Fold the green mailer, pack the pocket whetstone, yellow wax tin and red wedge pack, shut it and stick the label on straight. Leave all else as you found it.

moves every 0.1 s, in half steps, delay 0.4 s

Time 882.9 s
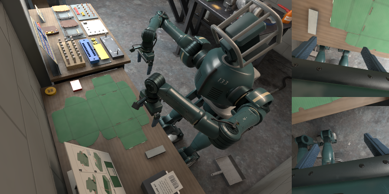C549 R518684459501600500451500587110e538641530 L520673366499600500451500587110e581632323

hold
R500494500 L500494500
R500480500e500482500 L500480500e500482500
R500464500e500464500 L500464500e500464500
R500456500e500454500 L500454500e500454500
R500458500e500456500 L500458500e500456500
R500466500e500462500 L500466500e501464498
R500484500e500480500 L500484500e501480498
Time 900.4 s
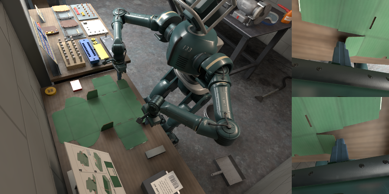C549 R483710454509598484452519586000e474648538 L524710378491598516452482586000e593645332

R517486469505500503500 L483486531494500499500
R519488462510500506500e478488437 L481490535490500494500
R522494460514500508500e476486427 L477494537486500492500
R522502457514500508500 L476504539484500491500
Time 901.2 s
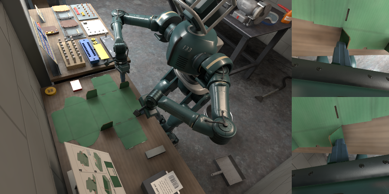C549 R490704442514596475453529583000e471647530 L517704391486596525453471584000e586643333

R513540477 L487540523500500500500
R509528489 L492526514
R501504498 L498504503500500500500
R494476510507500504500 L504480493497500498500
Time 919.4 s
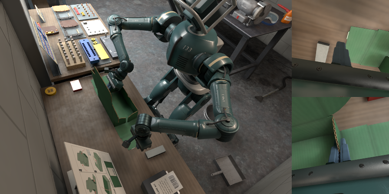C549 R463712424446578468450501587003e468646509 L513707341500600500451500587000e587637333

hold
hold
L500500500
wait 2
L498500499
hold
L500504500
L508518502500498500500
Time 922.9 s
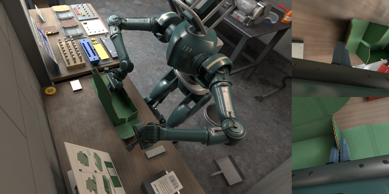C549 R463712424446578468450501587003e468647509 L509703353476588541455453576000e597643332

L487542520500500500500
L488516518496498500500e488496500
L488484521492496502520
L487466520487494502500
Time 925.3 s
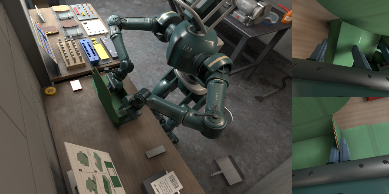C549 R463712424445578468450500587003e468646509 L491700381462591514452467581059e575637336

L501524487476500514479
L499520486482500520500
L499514486484500521490
L496512482480500516490
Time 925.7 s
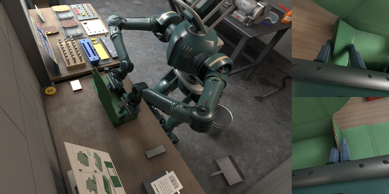C549 R463712424445578468450500587003e468646509 L491705381466593487449494586038e565635341

L496508479471500507500
L495506481464500498500e460494523
L495504484463500493500e451490530
L496510486474500493500
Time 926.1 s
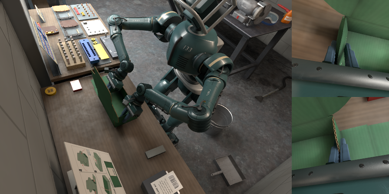C549 R463712424445578468450500587003e468646509 L491708378455585473449501586020e564637341

L496516491
L498518492492498498500
L498518492495498497504
L498518495
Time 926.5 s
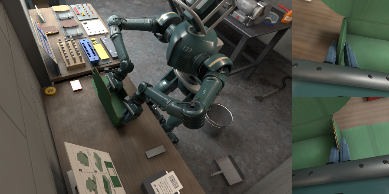C549 R463712424445578468450500587003e468647509 L491708376453576456451519585019e558636345

hold
hold
hold
hold
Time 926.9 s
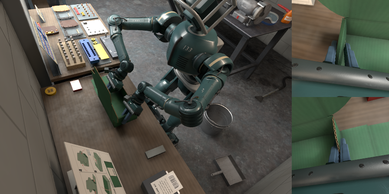C549 R463712424445578468450500587003e468647509 L491708375453575453451522584019e557636346

hold
L498518495497498496508
L498520495
L498524495
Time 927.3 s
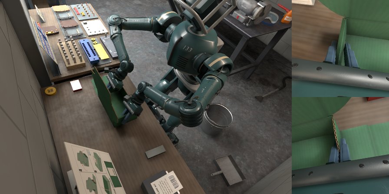C549 R463712424445578468450500587003e468647509 L491708375453574453451523584019e556636346

L497526496
L499532497
L499532497
L499530497498498499510
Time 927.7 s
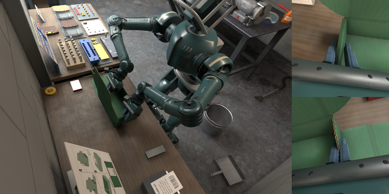C549 R463712424445578468450500587003e468647509 L491708375453574453451523584020e556637346

L499528497498498499506
hold
L497520496
hold
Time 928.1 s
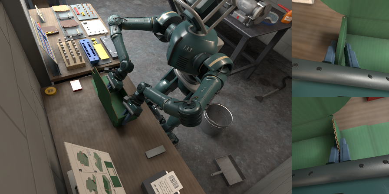C549 R463712424445578468450500587003e468647509 L491709375454575452451523584021e556637346

hold
R501514498500498500521 L497504496
R503510499501498498500 L497490496500500504500
R505484503507498492500 L497488498511498509503
R510452506510500487500 L498494503524498511489
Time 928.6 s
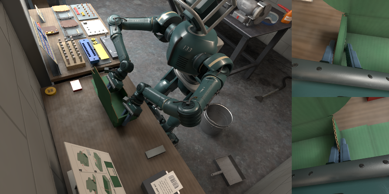C549 R463712424445578468450500587003e468647509 L491711375455576453451524584027e556638346

R511428504510500483500 L501500507531498510500
R513428505511500481500 L502506505529498509470
R513428505512500479500 L501506503518500505500
R511432509512500479500 L500504500
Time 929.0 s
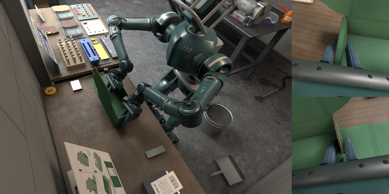C549 R463712424447579469450500586021e468645509 L490709375454576454451522584027e557637345

R503448520511500481500 L505504487
R491468536510500483497 L511504476500502500500
R474488559513500477500 L514504467500504500500
R462506577516502472494 L514504467
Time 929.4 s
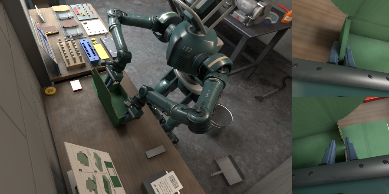C549 R466696425460589477450500586024e468636510 L490710376450581470449500586009e565638340

R454516587519504469500 L507504479500502500500
R456518583519502469496
R460524576517502473500e506506535 L502504497
R466532566512502479487
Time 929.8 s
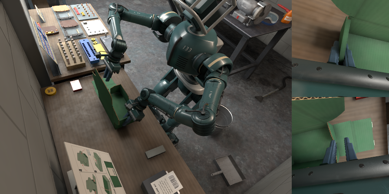C549 R464688433474595484449500586021e469631516 L492710372449581471451500587009e570638338

R473548549507502488500
R483562531
R491572516502500501500
R496572507
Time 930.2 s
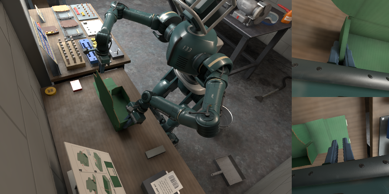C549 R455691450495600497451500587013e470633526 L493710370448581472451500587009e573638337

R499546502
R500518500
hold
hold
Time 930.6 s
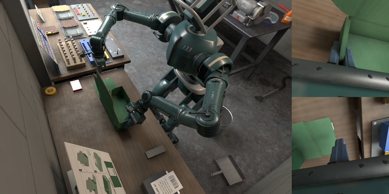C549 R451702457501600500452501588000e470639530 L493710370448581472451500587009e573638337

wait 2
R497516498
R493532496500498500500
R496536495
R499526493
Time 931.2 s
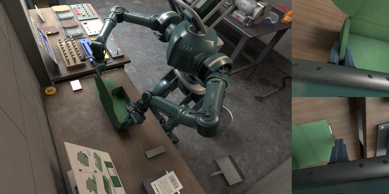C549 R451710458500600500452500588000e470641530 L493710370448581472451500587009e573638337

R503514490
R506504490
R508502486
R508500486
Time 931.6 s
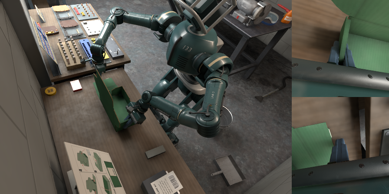C549 R450715457500600500451500587000e470643528 L493710370448581472451500587009e573638337

R506498490
R504492493
R504478493
R505468491
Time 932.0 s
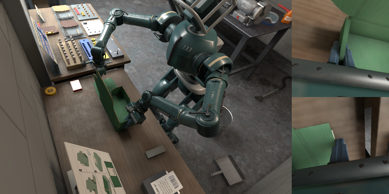C549 R451716455500600500451500587000e470644526 L493710370448581472451500587009e573638337

R507464488497500498500
R509464484495500497500
R512468479488500493500
R513472477479500488500
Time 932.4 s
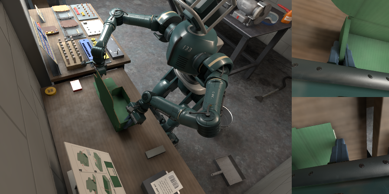C549 R452714454500600501451499587000e470643525 L494710369449581471451500587009e573638337

R514478476472498484500e506500526
R514484476467498482500
R513490477465500481500
R511498481465500481500
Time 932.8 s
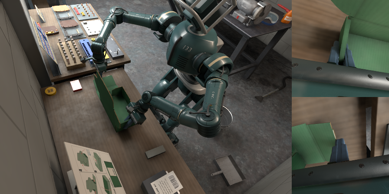C549 R453707452502600497451503587000e470641526 L494710369449581471451500587009e573638337

R507504488465500481500
R505510491467500482500
R506510490470500483500
R510510483477500487500
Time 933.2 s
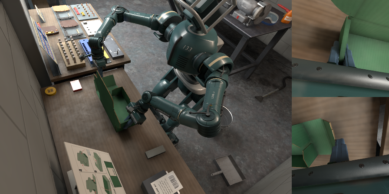C549 R455703448512597479452524585000e471642532 L494710369449581471451500587009e573638337

R512518479486500492500
R513528477
R512538479498498499500
R514540478
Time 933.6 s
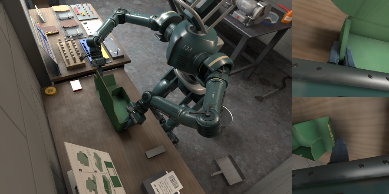C549 R457704445525585454458552574000e474648539 L494710369449581471451500587009e573638337

R518526476501500503500
R515494474502504508520
R508462482504508514500
R509460480505508516532e493466496
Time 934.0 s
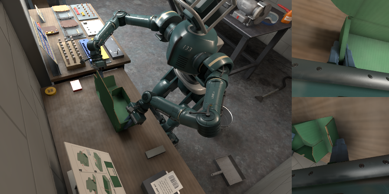C549 R458707442528581449461558571000e474652538 L494710369449581471451501587009e573638337

R508472482505506516500
R508482482502504513526
R510488478503506511500
R512490475505506512520
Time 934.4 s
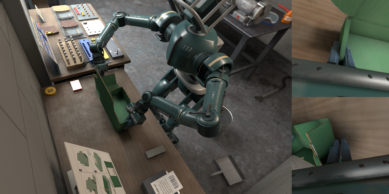C549 R460709439524583449459556572006e473651536 L494710369449581471451501587009e573638337

R515492469506506515500
R517494466506506515506
R516498463507504513500
R517502461509502509500
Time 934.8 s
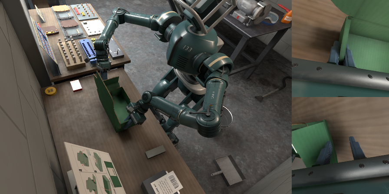C549 R462702435512586451457549576046e472646535 L494710369449581470451501587009e573638337

R517504461507502508500
R518506460505502507500
R526508453503502506500
R523512458505502507500
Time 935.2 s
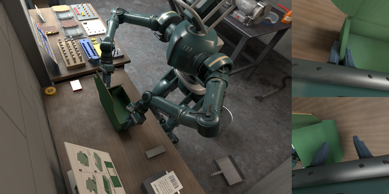C549 R466699428503588453455543578061e470644529 L494710369449581470451500587009e573638337

R515512469510502510500
R508514477515502515494e497482443
R503516486522504519500
R497520496526504524490
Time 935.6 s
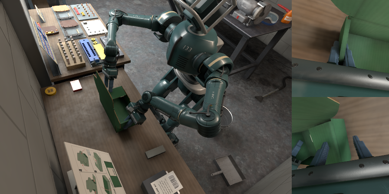C549 R470699420497590456454539580060e469643520 L494710369449581471451500587009e573638337

R495524502523502529500
R493530501517502530490
R490530506509502530490
R490524506499500527490
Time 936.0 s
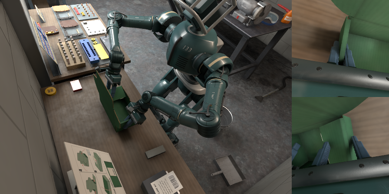C549 R473702415488593465452525584054e468640508 L494710369448581471451500587009e573638337

R488518509493500526490
R486512508491500525490
R484506507499500527485
R482504508509500530490
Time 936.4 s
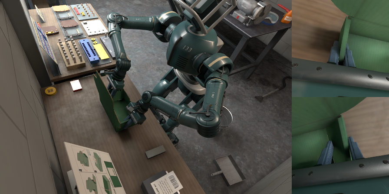C549 R471706416469593478451504587038e469638498 L494710369449581471451500587009e573638337

R482504508519502531500
R483504509526504531500
R486512508522504522500
R490518506
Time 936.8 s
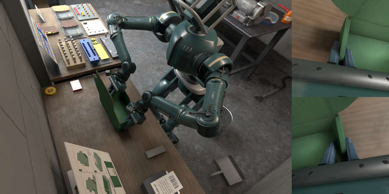C549 R469708417451583473450498586025e469639498 L493710369448581471451500587009e573638337

R494520503509504505500
hold
hold
R495522502506502501508
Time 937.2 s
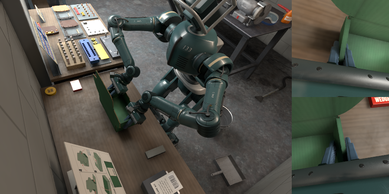C549 R467708418437575481451480585024e470638491 L493710369448581471451500587009e573638337

hold
R495526502
R495536502
R495540502
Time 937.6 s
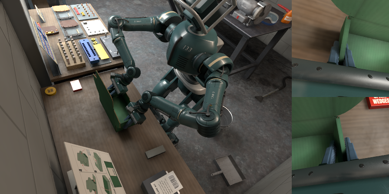C549 R467708418436574482451478585023e470638490 L493710369448581471451500587009e573638337

hold
R497524501502502501510
hold
hold
R497518498
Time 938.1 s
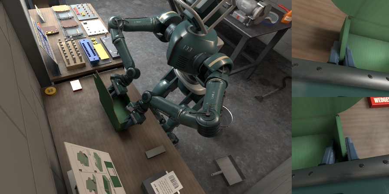C549 R467710419436574483451477584025e471639489 L493710369448581471451500587009e573638337

hold
R497518498500502504496
hold
R496518500500502504496
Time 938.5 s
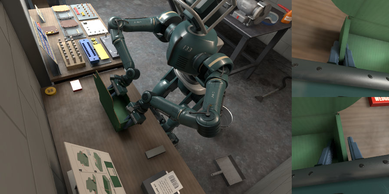C549 R467711419436575484451477584036e471639489 L493710369448581471451500587009e573638337

R496518500498502503496
hold
hold
hold
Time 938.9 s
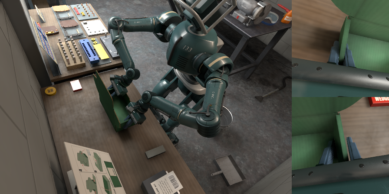C549 R467711419436576484451476584032e471639489 L493710369448581471451500587009e573638337

R496504500 L499504502501502498517
R496492500498504503503 L500496504501502498519
R499490497490504494500 L508462507504502493500
R504486497480502482500 L517422511507500488509
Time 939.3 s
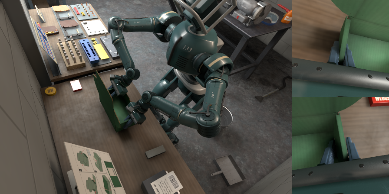C549 R467711419437576484451477584028e471639489 L493710369448581471451500587009e573638337

R513460505483502477500 L522404514509498484500
R522428510491502475500 L527406513510500483500
R528410511497502473500 L549424490512500479500
R529412518499502472500 L569446467512500479504e570470489
